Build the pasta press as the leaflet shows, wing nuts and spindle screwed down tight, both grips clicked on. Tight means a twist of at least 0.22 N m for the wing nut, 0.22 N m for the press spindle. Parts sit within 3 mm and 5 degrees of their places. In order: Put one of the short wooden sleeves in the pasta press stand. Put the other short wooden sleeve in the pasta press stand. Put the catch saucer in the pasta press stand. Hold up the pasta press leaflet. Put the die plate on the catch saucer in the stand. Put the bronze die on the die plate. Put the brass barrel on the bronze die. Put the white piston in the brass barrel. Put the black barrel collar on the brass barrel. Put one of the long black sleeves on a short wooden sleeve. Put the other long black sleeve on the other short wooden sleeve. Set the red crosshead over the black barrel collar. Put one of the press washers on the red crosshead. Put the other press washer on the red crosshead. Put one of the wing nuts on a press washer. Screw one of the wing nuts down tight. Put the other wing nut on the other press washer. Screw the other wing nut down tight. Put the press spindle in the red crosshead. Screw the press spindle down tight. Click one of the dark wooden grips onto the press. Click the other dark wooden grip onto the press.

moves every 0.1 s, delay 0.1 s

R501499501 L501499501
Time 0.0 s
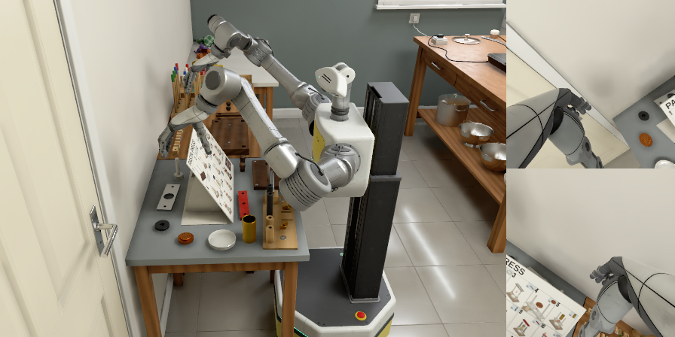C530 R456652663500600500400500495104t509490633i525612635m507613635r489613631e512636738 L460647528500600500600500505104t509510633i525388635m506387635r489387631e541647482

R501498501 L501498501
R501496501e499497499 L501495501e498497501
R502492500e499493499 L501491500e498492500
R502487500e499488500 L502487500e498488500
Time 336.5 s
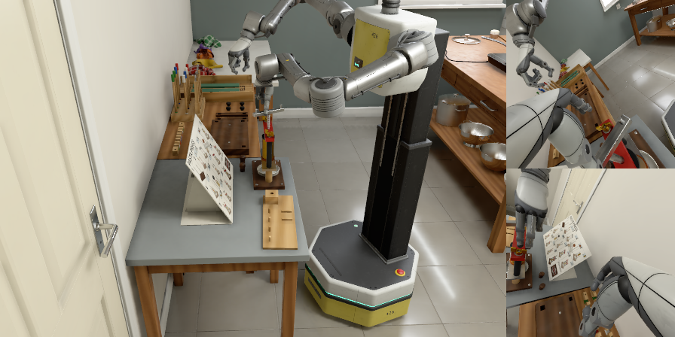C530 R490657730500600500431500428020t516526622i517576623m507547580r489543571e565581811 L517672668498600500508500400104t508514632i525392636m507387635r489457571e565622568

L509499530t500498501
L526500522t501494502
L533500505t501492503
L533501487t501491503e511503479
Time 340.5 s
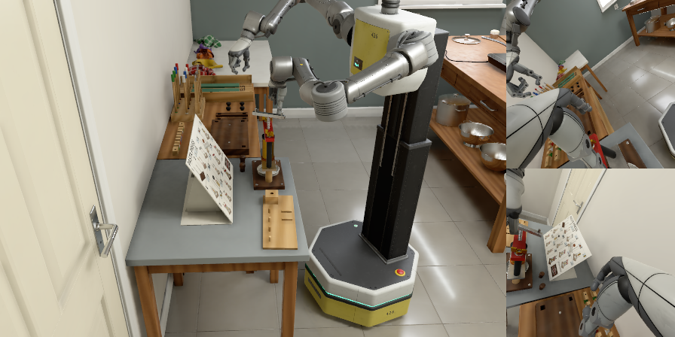C530 R491656730500600500431500428020t516526622i517576623m507547580r489543571e565580811 L532675671497600500508500400100t509506634i525392636m507387635r489457571e567625567

L492500482t499509497
L491499488
L491499491
L491499493
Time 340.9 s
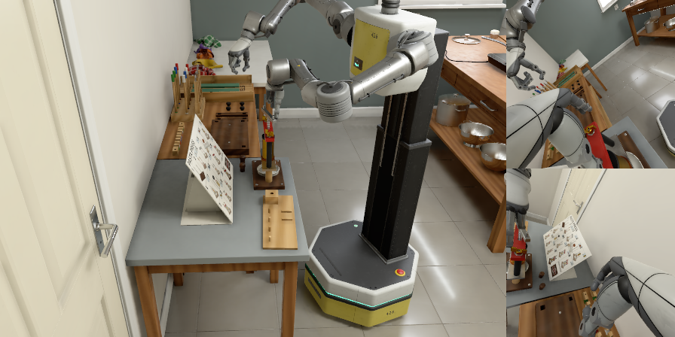C530 R491656730500600500431500428020t516526622i517576623m507547580r489543571e565580811 L529675665498600500508500400104t509510633i525392636m507387635r489457571e569624562

L492499494
L493499494
L494500495t499508497
Lt499509497
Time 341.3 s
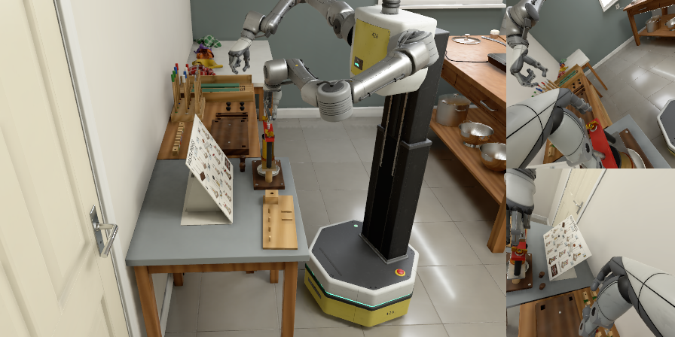C530 R491656731500600500431500428020t516526622i517576623m507547580r489543571e565581811 L526675663498600500509500400102t509508634i525392636m507387635r489457571e569623561

L497499498
L498499498t499509497
hold
L500499498t499508497
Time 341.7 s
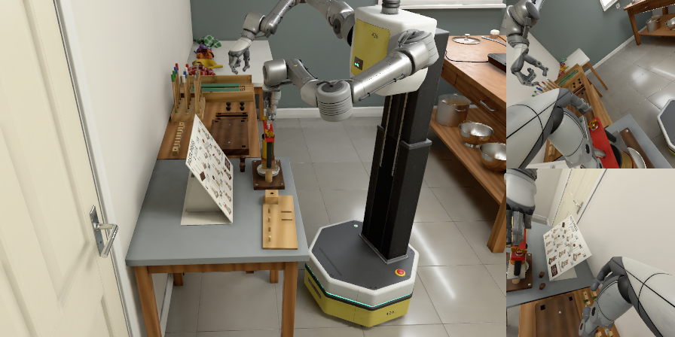C530 R491656731500600500431500428020t516526622i517576623m507547580r489543571e565581811 L526675663498600500509500400103t509509633i525392636m507387635r489457571e569623562

L506497502
L511493505t499506498
L510481503t500501500
L505469496t501496502
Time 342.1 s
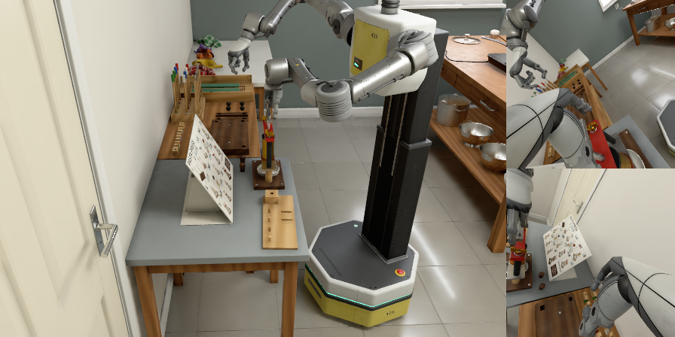C530 R490657730500600500431500428020t516526622i517576623m507547580r489543571e565581811 L528674664498600499508500400104t508516631i525391636m507387635r489457571e569623561

L497465480500505500500t501495502
L492468468500509499500
L491476468500509499500t500497501
L493484475500507499500
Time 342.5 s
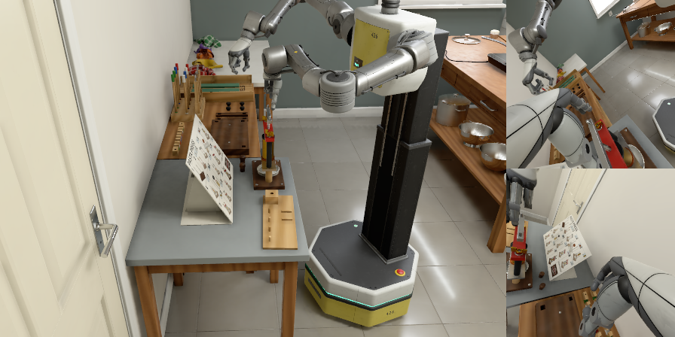C530 R491656730500600500431500428020t516526622i517576623m507547580r489543571e565580811 L526661656498600500501500400104t509511633i525391636m507387635r489457571e570614557

L497492487
L500496496
hold
hold
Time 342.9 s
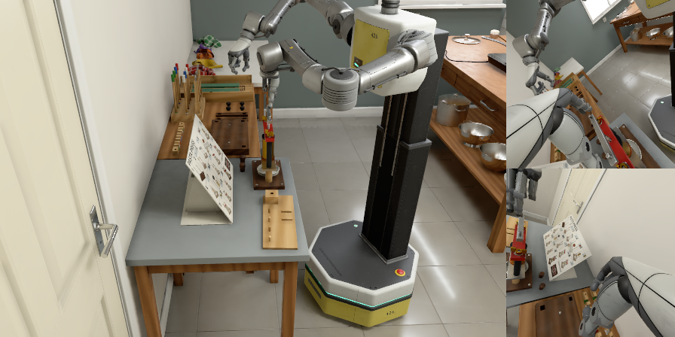C530 R490657730500600500431500428020t516526622i517576623m507547580r489543571e565580811 L524658651498600500496500400104t509510633i525391636m507387635r489457571e572611555

hold
hold
L502500498
L501500498
Le499498501
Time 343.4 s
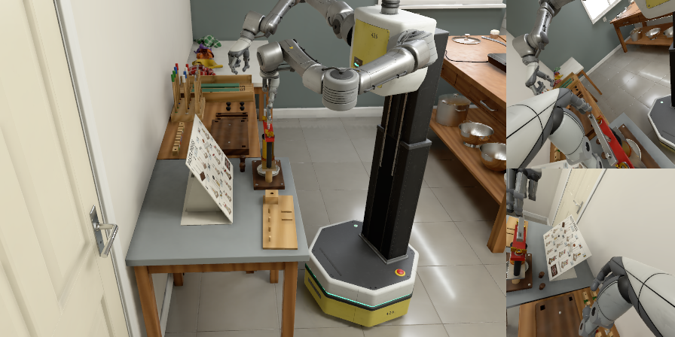C530 R490657730500600500431500428020t516526622i517576623m507547580r489543571e565580811 L525658651498600500496500400104t509510633i525391636m507387635r489457571e572611555

hold
hold
hold
B502499496
B506497484
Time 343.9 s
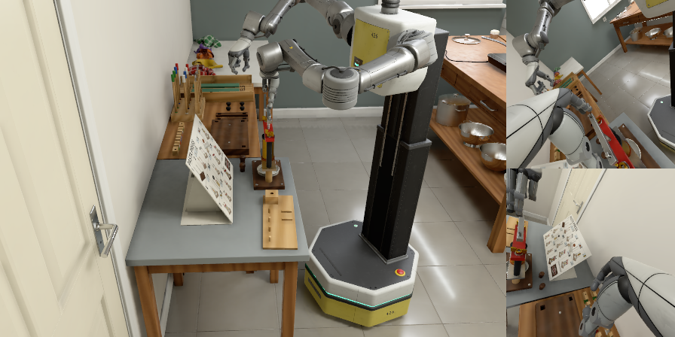C530 R491657730500600500431500428020t516526622i517576623m507547580r489543571e565580811 L524658651498600500496499400104t509510633i525391636m507387635r489457571e572610555

B513496466
B519494450
B523492438
B525491432
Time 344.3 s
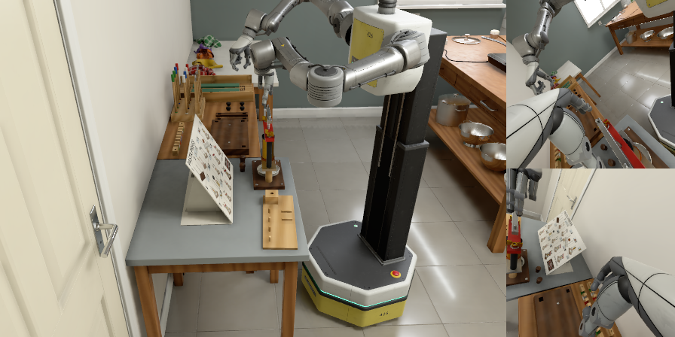C530 R491656743500600500425500434020t516526622i517576623m507547580r489543571e572581817 L518658661498600500488500401104t509510633i525391636m507387635r489457571e557610561

B525492431
B523492437
B519493448
B513496464
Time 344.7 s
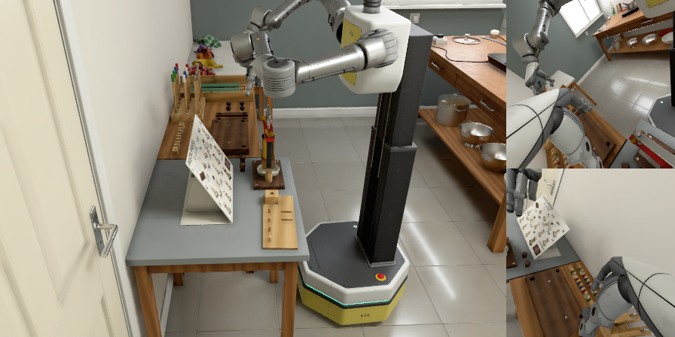C530 R495657771500600500414500449020t516526622i517576623m507547580r489543571e589580828 L505658686499600500469499405104t509510633i525391636m507387635r489457571e525610580

B506498482
hold
hold
hold
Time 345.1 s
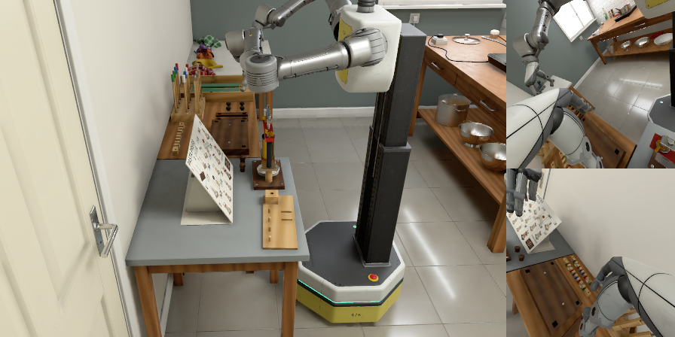C530 R498657781500600500411500455020t516526622i517576623m507547580r489543571e596580831 L503658695498600500463499407104t509510633i525391636m507387635r489457571e515610588

hold
hold
R502499500 L499510496500501500500t500498501i500499500m500503500
L498522490500502500500t501494501i500502500m500506500
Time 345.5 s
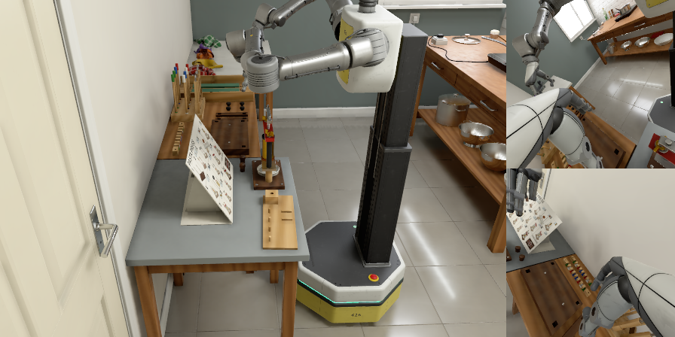C530 R498657781500600500411500455020t516526622i517576623m507547580r489543571e596580831 L503658694498600500463500407104t509510633i525391636m507387635r489457571e515610588

L497536484500504500500t501491500i500506499m500509500
L495544481500505500500t502490500i501509499m500511500
L494550480500506500500t502490500i501509499m500511500
L493550480500506500500t502490500i500509500m500511500
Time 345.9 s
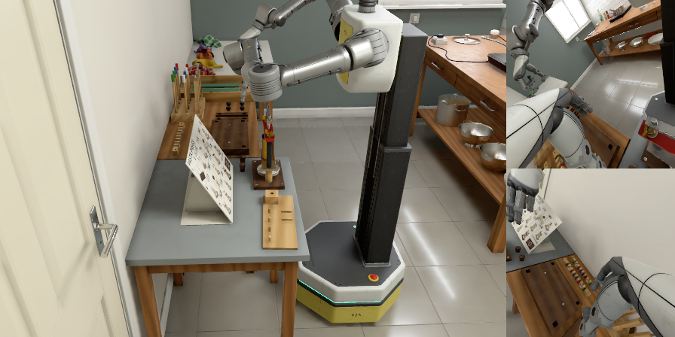C530 R498656780500600500411500455020t516526622i517576623m507547580r489543571e596580831 L501672689499600500458500409087t510501634i525398636m507396635r489457571e518618585

L493551480500507500500t502489500i500510500m500511500e508525498
L493551480500507500500t502489500i500510500m500511500e507523501
L494551480500507500500t502489500i500511500m500511500e507523503
L494551480500506500500t502490500i500511500m500510500
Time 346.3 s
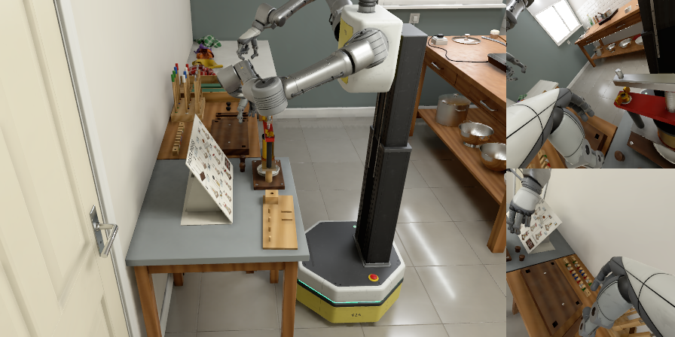C530 R498656781500600500411500455020t516526622i517576623m507547580r489543571e596580831 L498693681500600501450500414062t512488634i526410635m507410635r489457571e521629584

L493550480499506500500t500489499i499506500m500506499r500500499
L494551480499506501500t500502500i500501500m500501500r499500500
L494549481500505501500t500502500i500501500m500501500r500500501
L495545483500504501500t500499500i500502500m500501500r500500501
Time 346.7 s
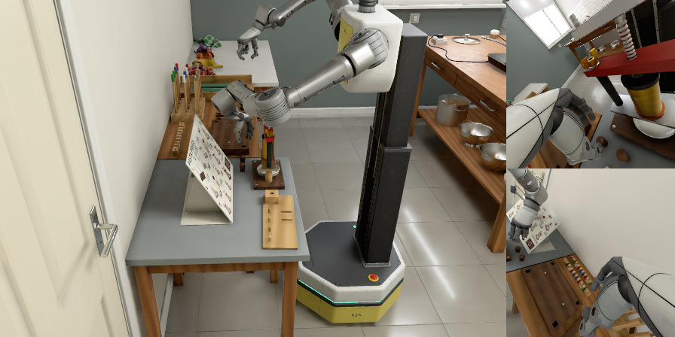C530 R498656780500600500411500455020t516526622i517576623m507547580r489543571e596580831 L495715673500600500442500419042t514477634i525419635m507420635r489457571e525640586

L497535488t502476495i499512498m500511497r500500498
L499524494t500500501i500501500m500501500r500500499e501510509
L500512497t500499500i500501500m500501500
L500503499t498511502i501495501m500495502r500500501
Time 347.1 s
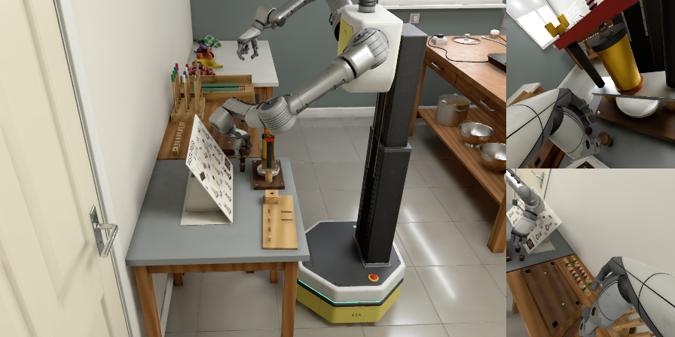C530 R498656780500600500411500455020t516526622i517576623m507547580r489543571e596580831 L493730668500600500439500421025t516467632i525426634m507426633r489457570e527647589

L501499499500500500500
hold
Li500499500
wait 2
L501498500
hold
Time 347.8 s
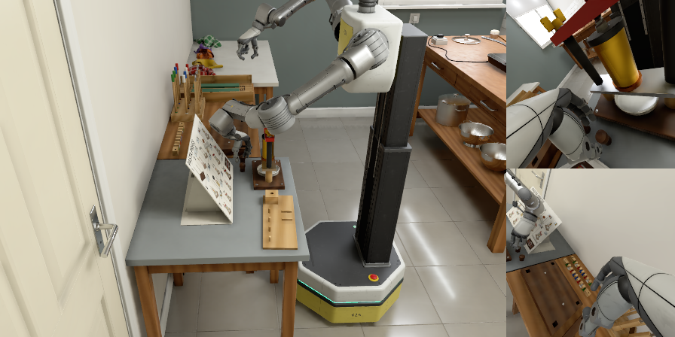C530 R498656781500600500411500455020t516526622i517576623m507547580r489543571e596580831 L493732668500600500439500421040t514478634i526421635m507421635r489457571e527647590

hold
hold
L502510499
L503520499
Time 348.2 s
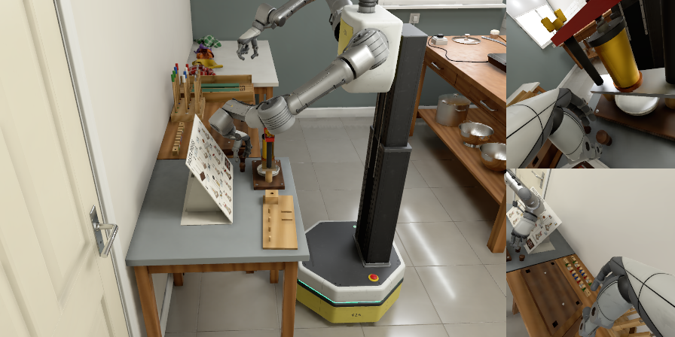C530 R498656781500600500411500455020t516526622i517576623m507547580r489543571e596580831 L493731668500600500439500421040t514478634i526421635m507421635r489457571e527647590

L502523499
L501517499
L501510499
hold
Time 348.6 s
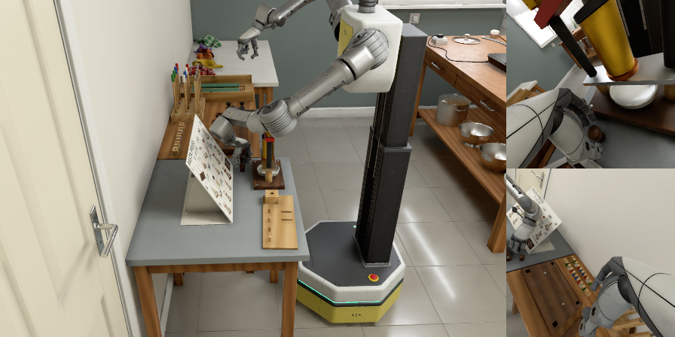C530 R498656781500600500411500455020t516526622i517576623m507547580r489543571e596580831 L494740668500600500439500421040t514478634i526421635m507421635r489457571e528652593

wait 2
Lt501497500i500503500m500504500
Lt501495500i500505500m500505500
Lm500505500
Lt501496500i500505500m500505500
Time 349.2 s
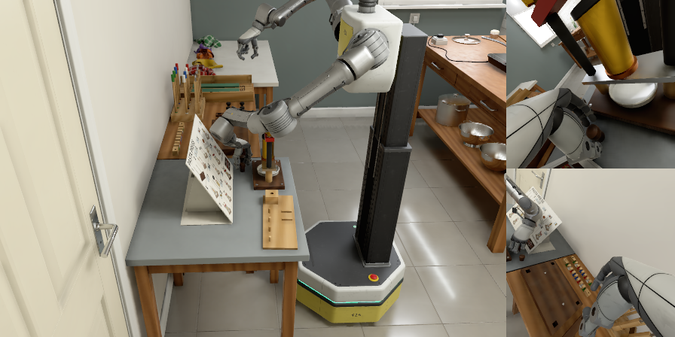C530 R498656781500600500411500455020t516526622i517576623m507547580r489543571e596580831 L493740668500600500439500421035t514475634i526424635m507424635r489457571e529652593

Lt501497500i500505500m500505500
Lt500497500i500505500m500505500
Lt501497500i500505500m500505500
Lt501497500i500505500m500505500
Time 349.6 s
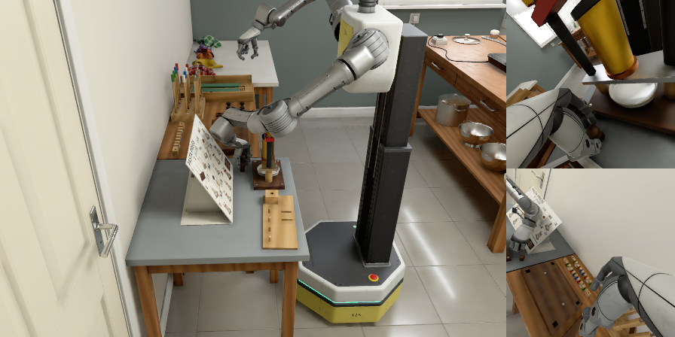C530 R498656781500600500411500455020t516526622i517576623m507547580r489543571e596580831 L493740668500600500439500421025t515471634i526430635m507430635r489457571e529652593

Lt500501500i500505500m500501500
Lt500497499i500501499m500502499
Lt501489498i499503499m500504498r500500498
Lt502483496i499505498m500507497r500500497
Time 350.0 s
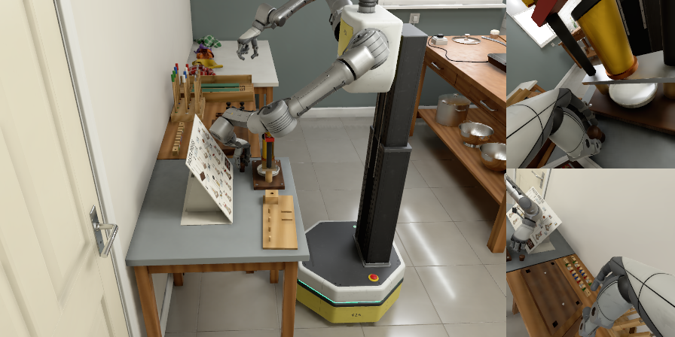C530 R498656781500600500411500455020t516526622i517576623m507547580r489543571e596580831 L493740668500600500439500421023t515472634i526433636m507432636r489457571e529652593

L501496499t501487497i499505499m500505498r500500497
L502490499t501488497i499507498m500507497r500500497
L502483499t501488497r500500497
L503475500t501487497r500500497
